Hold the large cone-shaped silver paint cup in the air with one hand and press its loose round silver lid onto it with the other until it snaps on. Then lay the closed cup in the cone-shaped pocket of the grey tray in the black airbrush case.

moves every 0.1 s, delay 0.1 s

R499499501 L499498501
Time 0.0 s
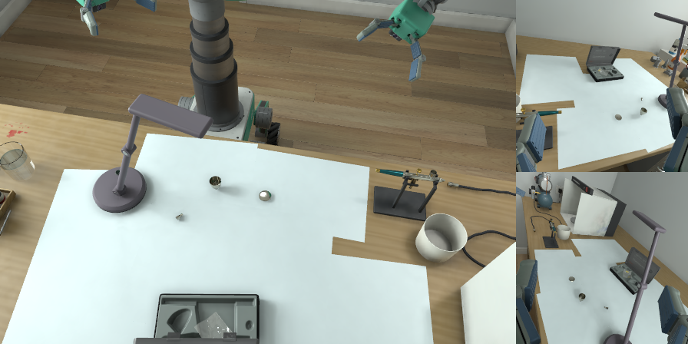C556 R436623423571521433434488426116e332569492 L565639414448524418419457539116e548554457

B500504499
B499514495
R501498501 B499528489
B499541485
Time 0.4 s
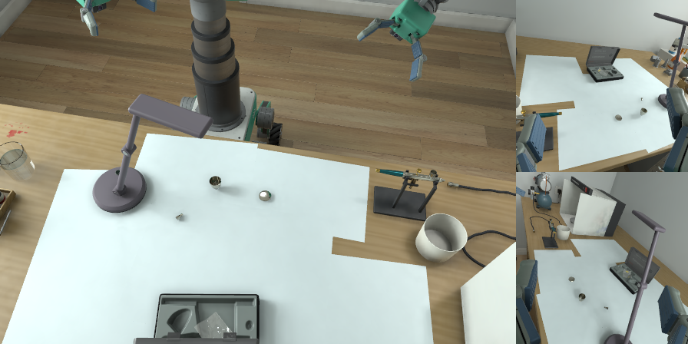C556 R438623423570520432432488427116e337569493 L566638412447524419419458540116e553554455

B499552482
B498560479
B498562477
B498561477
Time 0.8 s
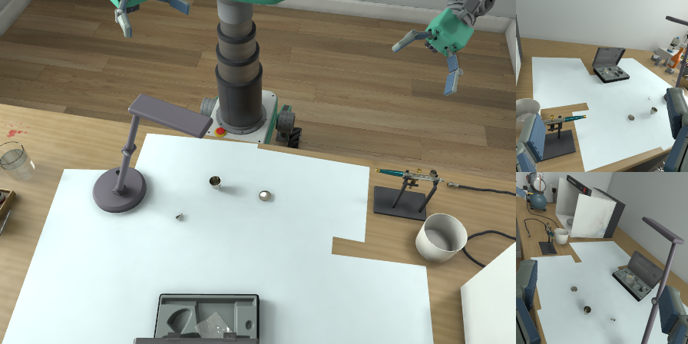C556 R459623420566521428428488431116e361568496 L586639401442524422422457545116e574554446

B498557478
B499550481
B499541485
B499529489
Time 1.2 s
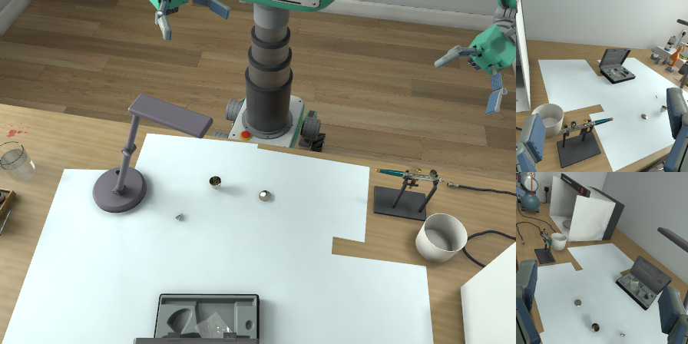C556 R475623417561521424424487436116e379570500 L601639391438524425425456549116e589554437

B499515494
hold
hold
hold
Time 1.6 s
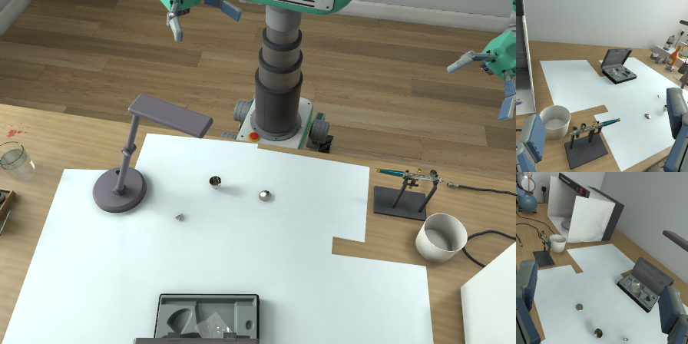C556 R476623417560521423424488437116e381571502 L602639390437524426425457550116e590553436

hold
hold
hold
hold
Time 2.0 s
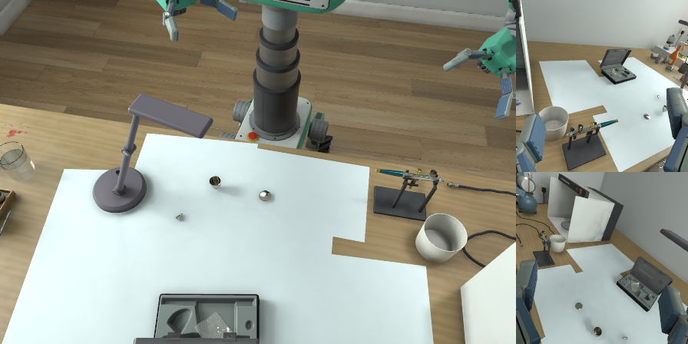C556 R476623417561521423424488436116e383569500 L602639390437524426425457550116e592554435

hold
hold
R498499501500500500460 L497498501500500500460 B500500500
R498500497502499502460 L490501499499502499460
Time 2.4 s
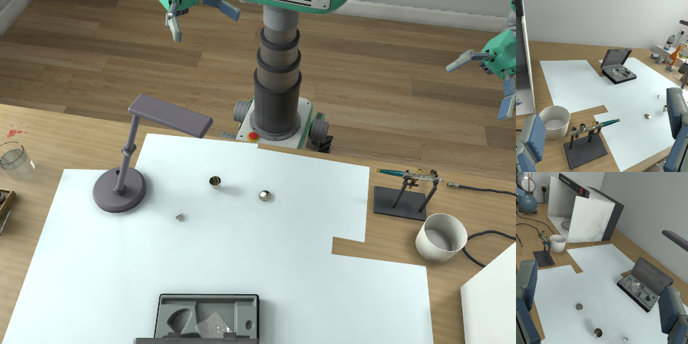C556 R477623417561521423424488436116e383569500 L602639389437524426425457550116e592554435

R498502491504498504460 L480505497498504498460
R497505482506496506500 L465509493497506497500
R495508476507496507460 L452512490497508496500
R494511475507496507476 L446514488497508495460
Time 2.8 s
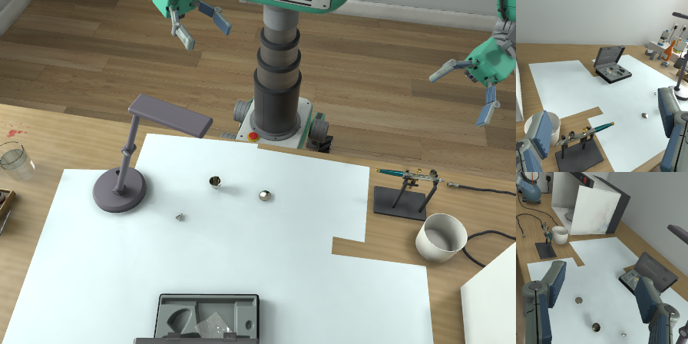C556 R476625411562530428427487433076e385568499 L591642387433523430427461556094e589555433

R493514477507496507500 L446515488497508496471
R493518480507495508500 L446514490496508496500
R493520482507495508500 L446515492496508496500
R492523486508496507500 L445515494497508496500
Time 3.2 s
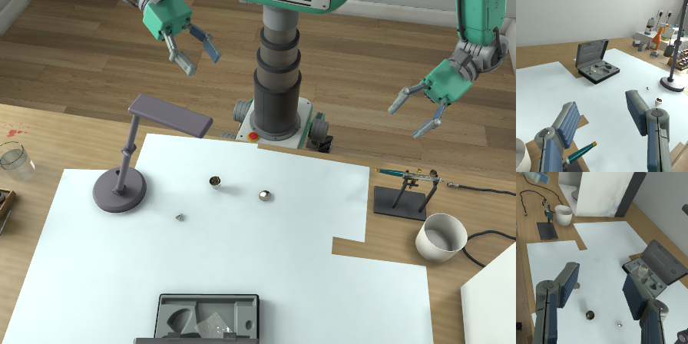C556 R474632401562545436434487426052e388569492 L568649381426525437432468567052e576559429

R492525489508496507500 L445515495497508496500
R492526493507496508500 L446516498496508495500
R492527495507496508500 L446516501496508496500
R492527496507496508500 L446516503497508496500
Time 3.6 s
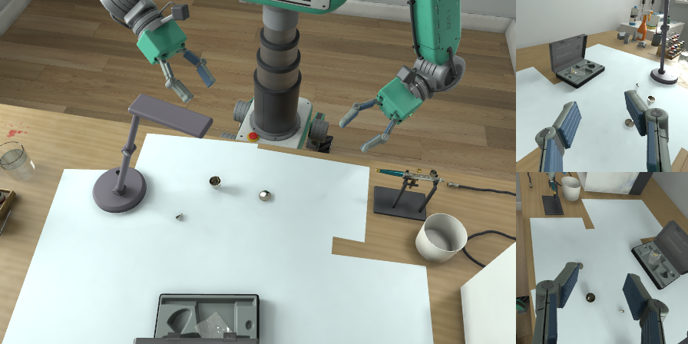C556 R470644396561558446440489421052e391571485 L545657379421527445439476576052e561564427

R492528497507496508500 L446516506497508496500
R492528497507496507500e507511482 L447517510497508496500e470513504
R493528497507495507500e507512481 L448518513496508496500e483510501
R493528496508495508500e510511481 L449521514496508496500e484512500
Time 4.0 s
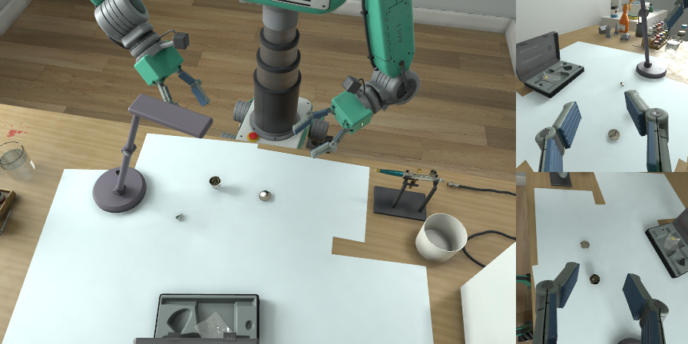C556 R466658393556571458447492415052e396575477 L519666383416529454449484584052e545570428

R493528496508496508500e512511481 L451524513496508496500e485515496
R493527496507496508500e512511481 L454528511497508496500e487520491
R493527496507496508500 L457532508497508496500e485525489
R494526496507496508500 L461538506497509495500e490532483
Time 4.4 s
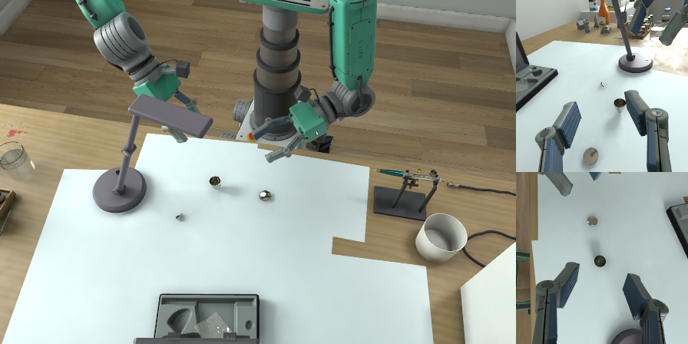C556 R463670391550581470454496411052e401579469 L499678387413532463458491590052e538578426

R494523497507496508500 L466542502496508495500e490537482
R496516498506496506500 L473543499496508496500e487540485
R498508500504497504500 L479540498497508496500
R499503501502499503500 L487529498498506497500
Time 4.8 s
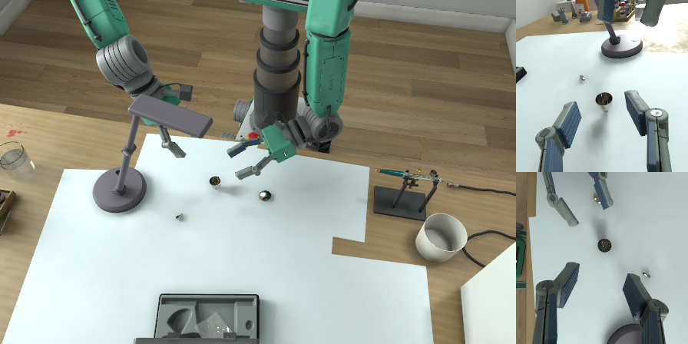C556 R461678390545587480459500409052e405582465 L487695387411535471468497595052e535590421

L493518499498504497500
L498508500
L500501500499501499500
hold
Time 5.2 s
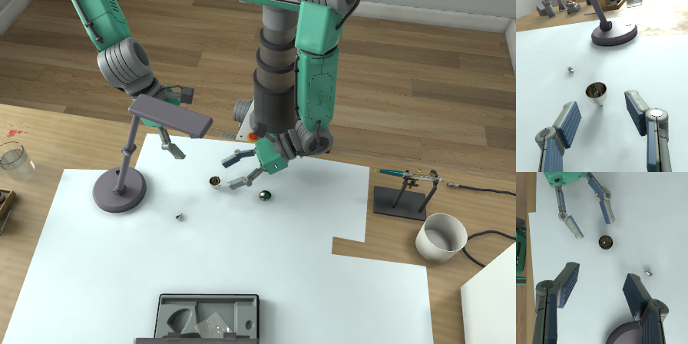C556 R460679390543588481459500409052e406582464 L484702386411538475473500596052e531599419

hold
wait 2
R502498501 L501498501
R502497501 L502497501
hold
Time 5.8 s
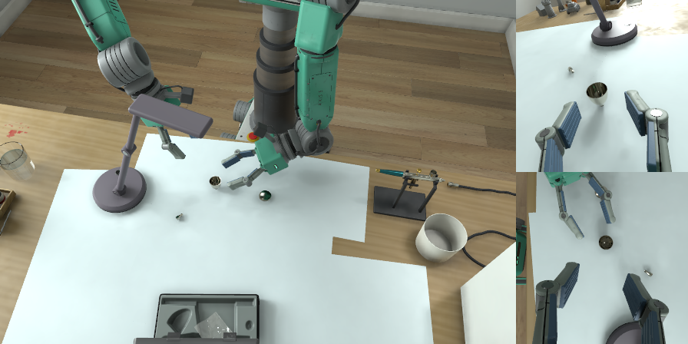C556 R461679390543588481459500409052e407582464 L484702386411538475473500596052e531598420

hold
hold
L498500500500500501490e505503495
L495502499e508505492
L492505497500500500500e510507490
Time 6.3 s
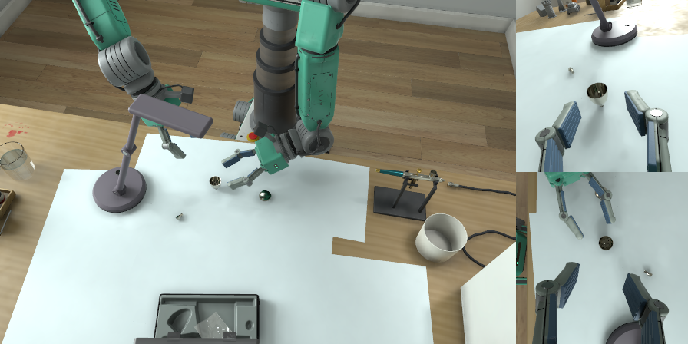C556 R461678390543588481459500409052e407582464 L483702386411537475473500596052e533599418

L489507496e504511493
L490507496e500511496
L492505498
L495502499
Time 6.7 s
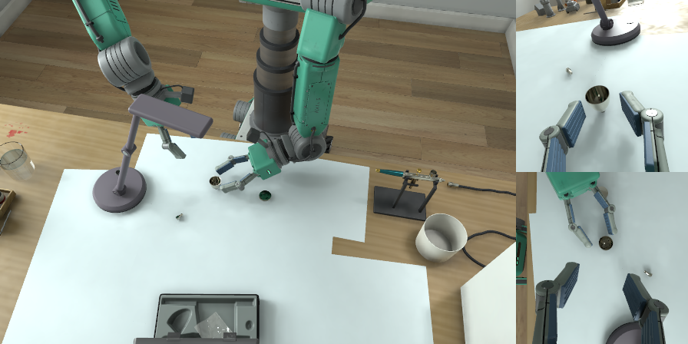C556 R461678390543588481459500409052e407582464 L479705384411537475473500596042e533602416

L497501500
L499500500
hold
hold
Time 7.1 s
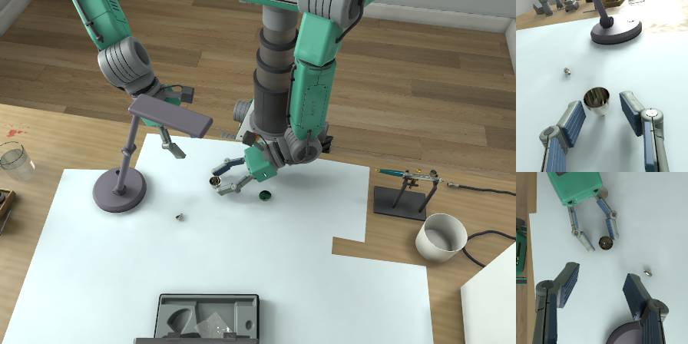C556 R461678390543588481459500409052e407582464 L477706384411538475473500596042e533603416

L501498501500500500460
L501498501500500500460
L501498501500500500460
L501498501500500500462
hold
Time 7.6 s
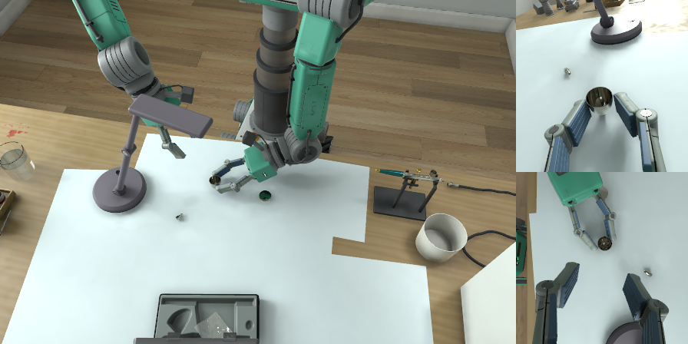C556 R461678390543588481459500409052e407582464 L477706384411538475473500596028e533603416

hold
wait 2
L501490500500496500500
R502499501 L502480500500492500500
R509501500 L508468500500488500500
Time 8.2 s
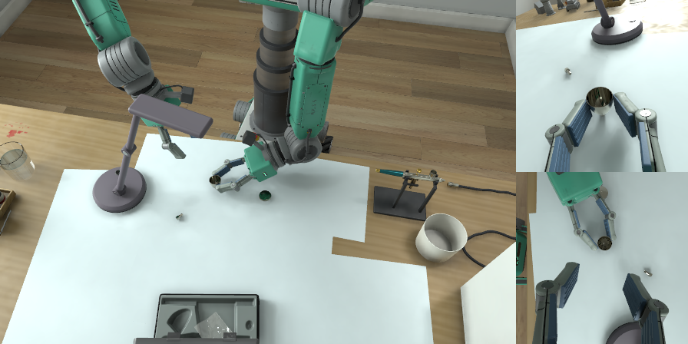C556 R461678390543588481459500409052e407582464 L477705384411538473471500596028e533601417

R517504497 L517462500500486500500e498465519
R529508493 L530468499500485501500e499470517
R539511490 L541479498499484501500e501481510
R544513489 L548487497499484501500e504488504
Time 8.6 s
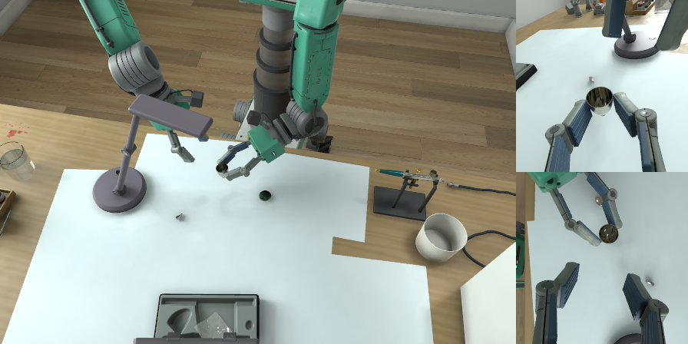C556 R469681388543588481459500409052e415584458 L486690383420538454451500587028e532586425

R545514489 L550491498500485500500e506492501
R544513489 L550493499500485500500
R544513489 L549492499500484500500
R542517489 L546493499500484500500
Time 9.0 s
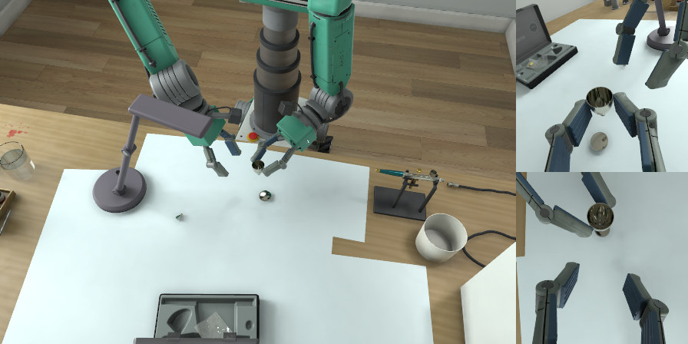C556 R488688383543588481459500409052e430590450 L507687383432538437432500574028e535582426

R538521490 L541494499499485500500
R529526493 L530496499499488500500e508499494
R520528495 L518497500500491500500
R511523497 L508498500500495500500
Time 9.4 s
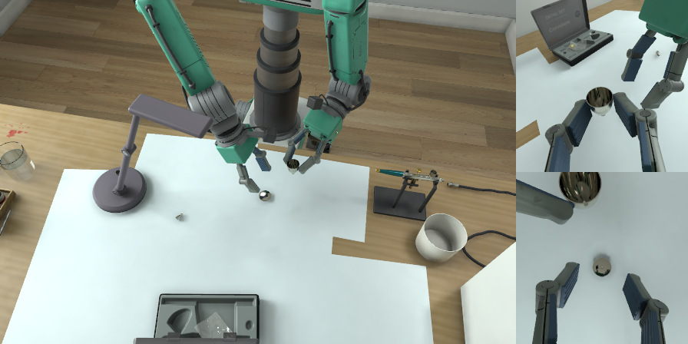C556 R503698379543588481459500409052e442601445 L523685382446538425419500559028e538581424

R504514499 L502498501
R499506501
hold
hold
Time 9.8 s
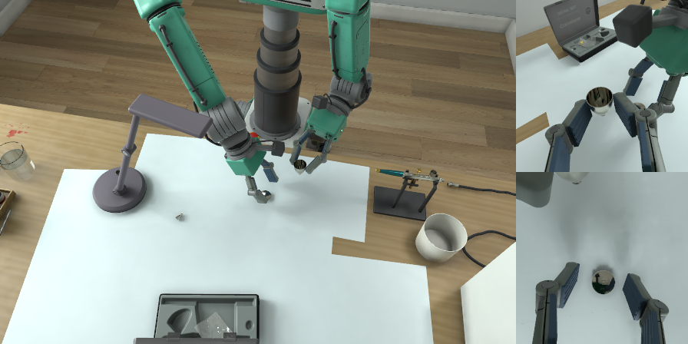C556 R505704378543588481459500409052e444604444 L524685382448538423417500556028e538581424

hold
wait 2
R499498501 L498498501
R498498501
L498498501
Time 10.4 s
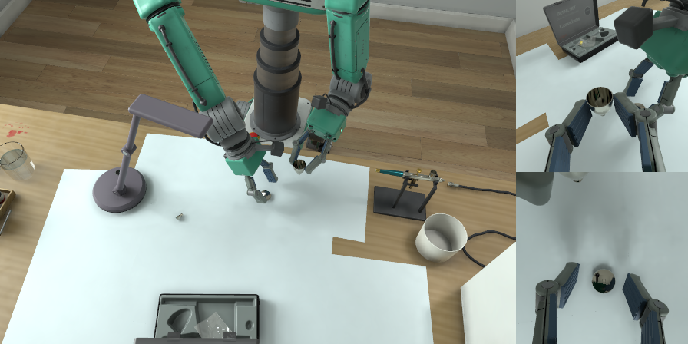C556 R505704378543588481459500409052e444604444 L524685382448538424418500557028e538581424

hold
hold
hold
R500499500500500500489
R500501499
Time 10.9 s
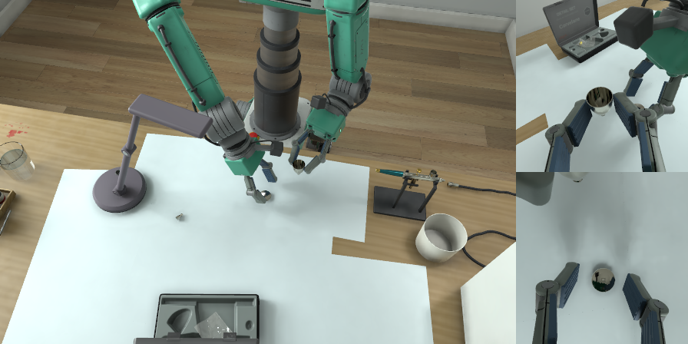C556 R505704378543588481459500409052e444604444 L524685382448538424418500557028e538581425

R499503499
R499504500
R500504500
R500503501
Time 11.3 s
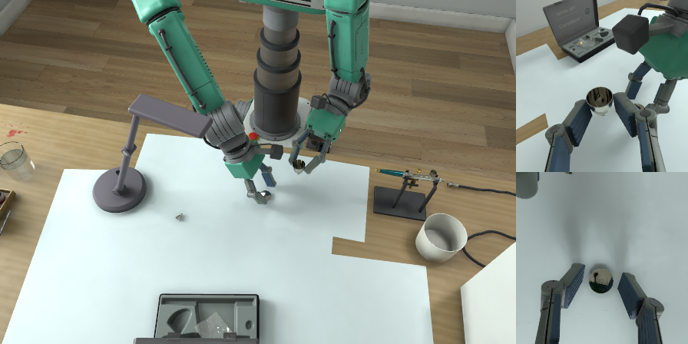C556 R505707377543588481459500409041e444606444 L524685382448538424418500557028e538581425

R499502501e496509498
R499502501
R499502501
R500502502
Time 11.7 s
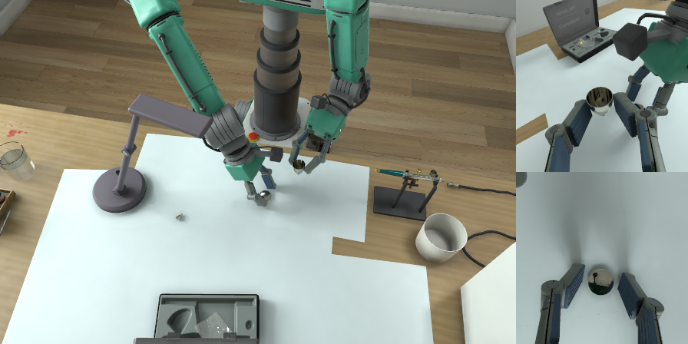C556 R505708377543588481459500409041e443608443 L524685382448538424418500557028e538581425

R500498502
hold
hold
hold
hold
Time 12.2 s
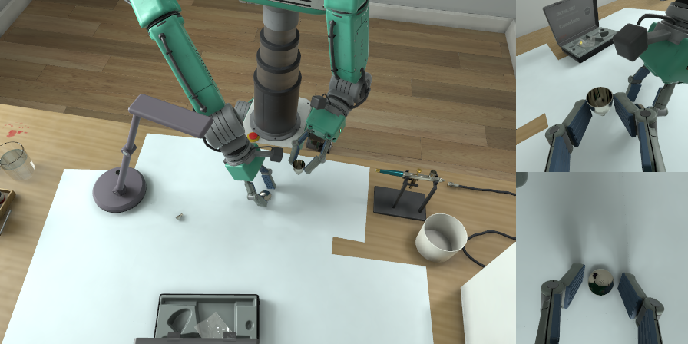C556 R505708377543588481459500409041e443608443 L524685382448538424418500557028e538581425

hold
hold
R499497501500500500460
hold
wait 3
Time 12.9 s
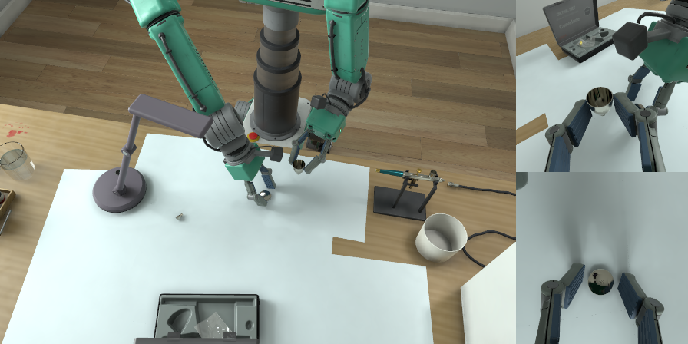C556 R505708377543588481459500409030e443608443 L524685382448538424418500557028e538581425

hold
R500497502
R500490502
R499482501
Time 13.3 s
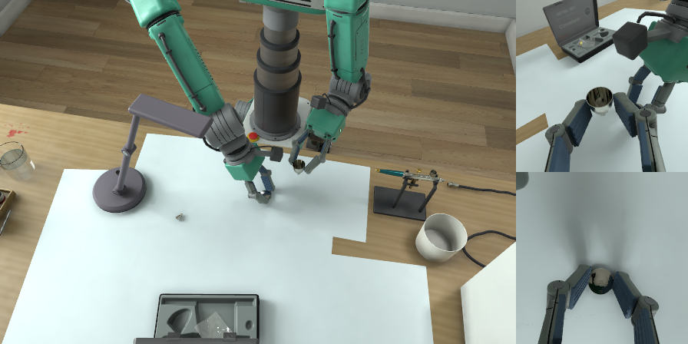C556 R505706377543588481459500409005e443606444 L524685382448537424418500557028e538581425

R499469499
R500466501
R500479502
hold
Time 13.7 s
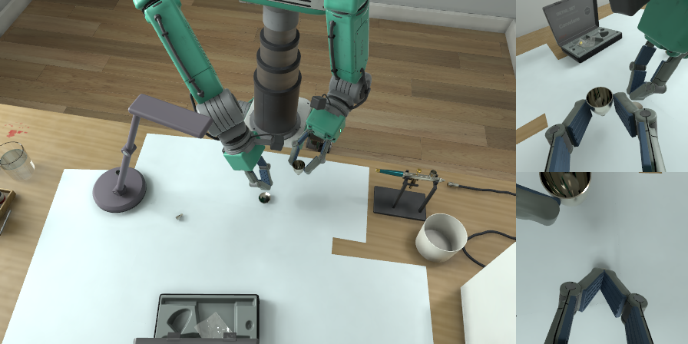C556 R505695377543588481459500409000e443599446 L524685382448537424418500557028e538581424

hold
R499502500500500500540
R500506500500500500540
R500513498500500500540
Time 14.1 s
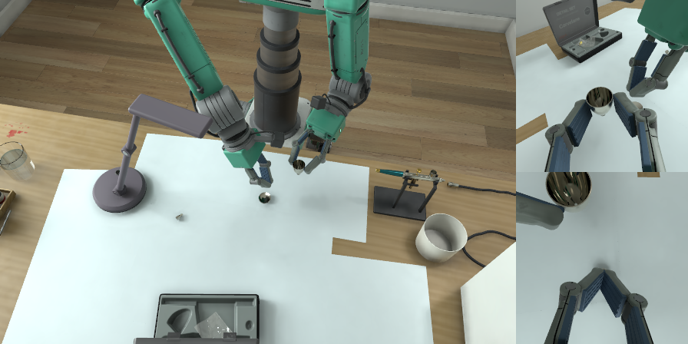C556 R505696377543588481459500409000e443599446 L524685382448538424418500557028e538581425

R500516496500500500540
R500513497499500500540
R500507499499500500518
R499502501
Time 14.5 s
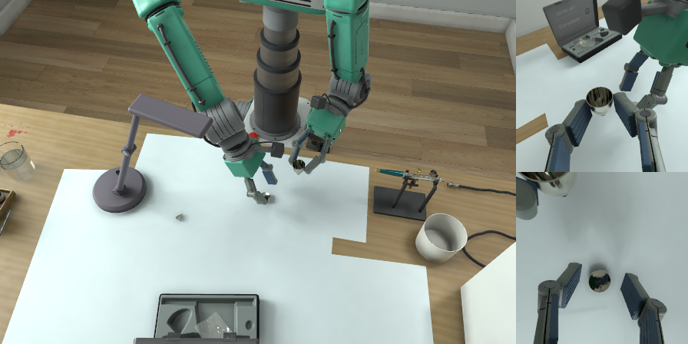C556 R505703375543588481459500409052e444605444 L524685382448538424418500557028e538581425

hold
R499499501
hold
R500499501500500500488
R499501501
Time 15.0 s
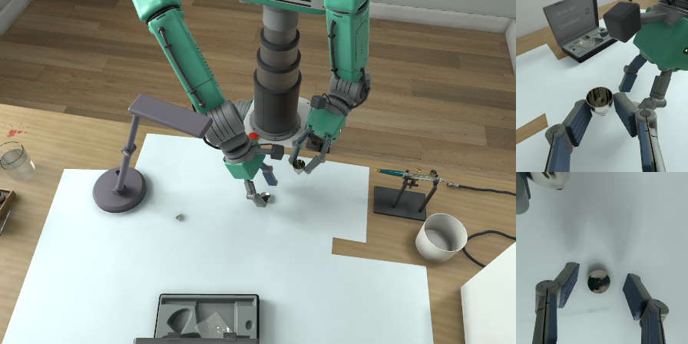C556 R505703375542588481459500409052e444606444 L524685382448538424418500557028e538581425

R499503501
R499504501
R500504501
R500503501
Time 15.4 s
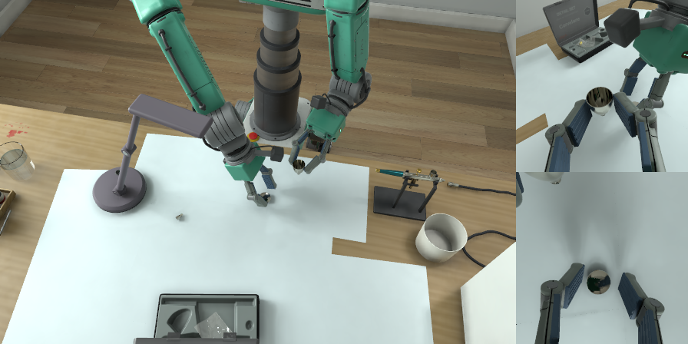C556 R505705375542588481459500409040e444608443 L524685382448538424418500557028e538581425

R499503502
R499502502
R499502501
R500501501
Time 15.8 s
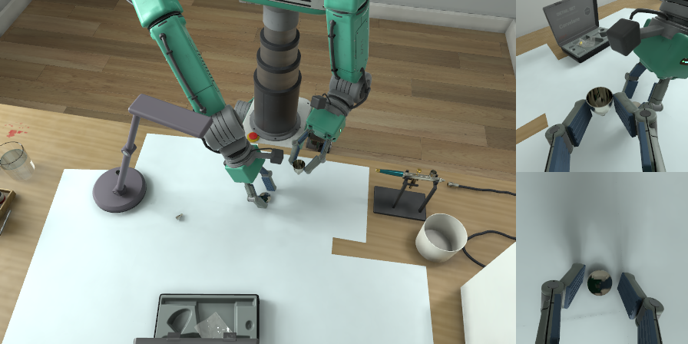C556 R505707375542588481459500409040e445609443 L524685382448538424418500557028e538581425

R500501501
R500500501
R499501501
hold
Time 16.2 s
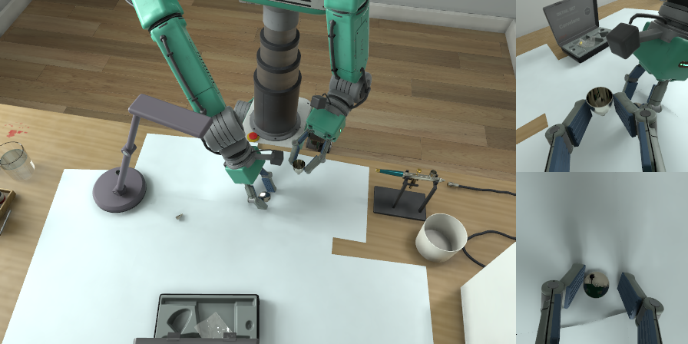C556 R505708375542588481459500409040e445609443 L524685382448537424418500557028e538581425

R499498501
hold
R500499501
hold
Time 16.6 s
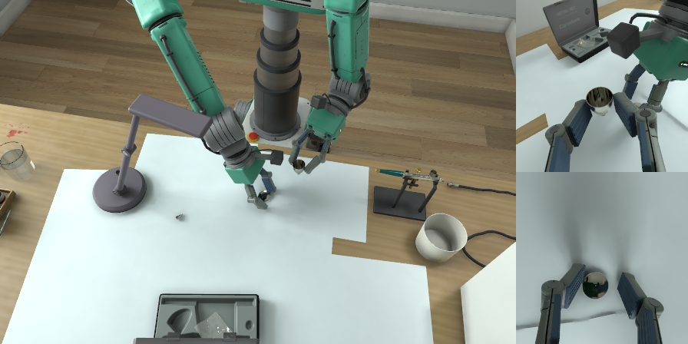C556 R505708375542588481459500409040e445609443 L524685382448538424418500557028e538581425

hold
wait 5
R499498502
hold
hold
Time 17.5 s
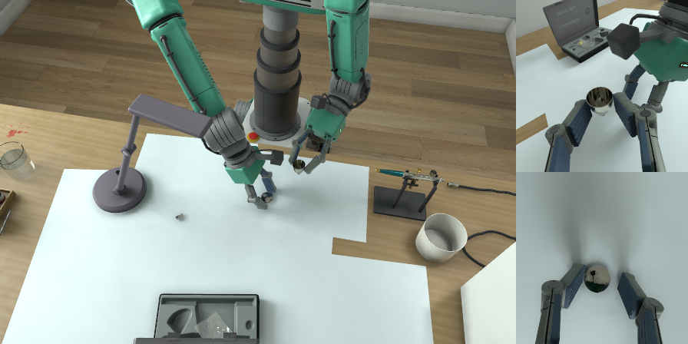C556 R505708375542588481459500409040e445609443 L524685382448538424418500557028e538581425

R500498501
hold
R502498502
R503497503500500500495
R503497502
R502498501
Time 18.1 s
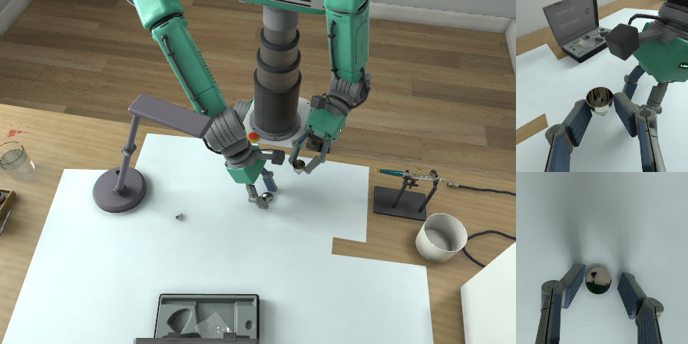C556 R506708375542589481459500409040e445609443 L524685382448538424418500557028e538581425

R501500501
hold
hold
R500498502500500500492
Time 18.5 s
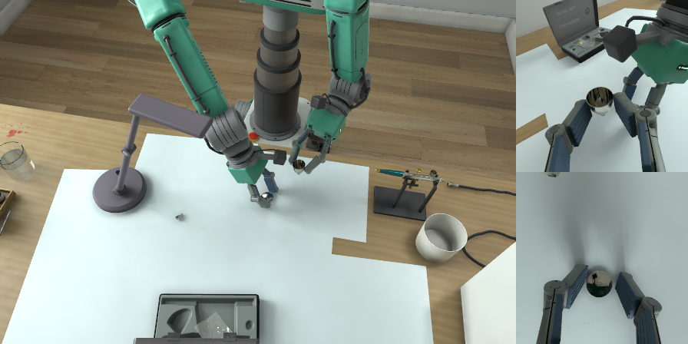C556 R506708375542589481459500409035e446609443 L524685382448538424418500557028e538581425

hold
R500498501500500500495
hold
hold
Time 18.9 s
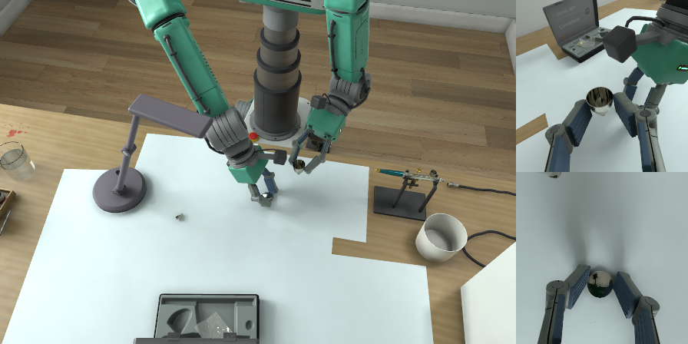C556 R507708375542589481459500409029e446609443 L524685382448538424418500557028e538581425

hold
R499496502
R499493502
R499486501
R500479501
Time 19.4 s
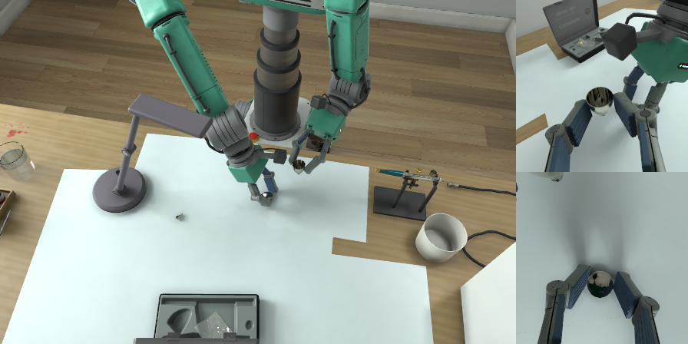C556 R506706375542589481459500409029e446607443 L524685382448538424418500557028e538581425

R500466501
R500456502
R500450502500500499500
R503451505
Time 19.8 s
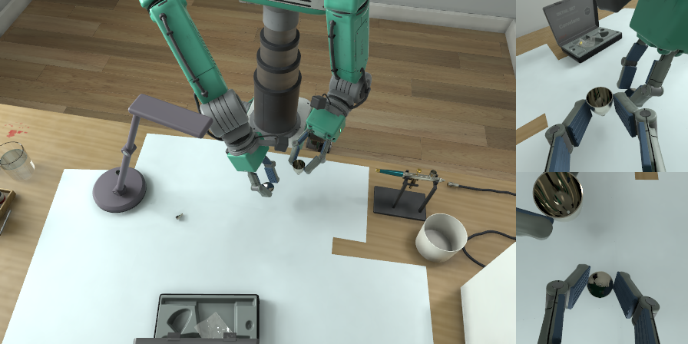C556 R507691375542589481459500409029e445595447 L524685382448537424418500557028e538581425

R512457511e502475511
R520466518e507477511
R520478518e509484508
R514488513
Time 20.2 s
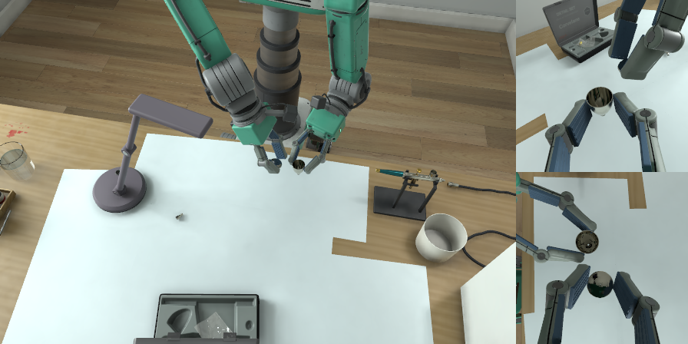C556 R511676379543588481459500409029e447586451 L524685382448538424418500557028e538581425

R506496507
hold
hold
hold
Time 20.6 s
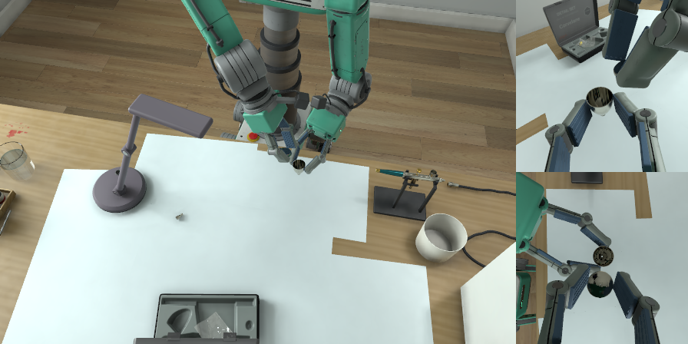C556 R515674382543588481459500409029e449583453 L524685382448538424418500557028e538581425

L499509502501500501500
L499521502502500503500
L500535501503500505500e503538475
L500542501504500505500e506545473
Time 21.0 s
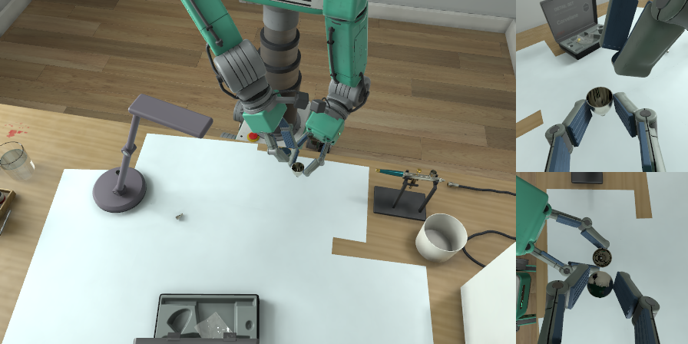C556 R515674382543588481459500409029e449583453 L523691382446537424418497557028e538590419

L500535502503500504500
L500521502502500502500
L499510502
L499504501
